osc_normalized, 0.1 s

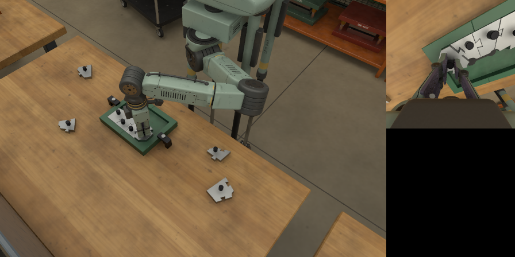R 601 -14 64, 0 -1 -100, -56 -83 1, 14. Base. Camera 1048 508 963, -49 -34 -80, -56 83 0

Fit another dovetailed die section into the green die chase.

[0.000, 0.002, -0.016, 0.000, 0.000, 0.000, 1.00, 0.000, 0.000, 0.000]
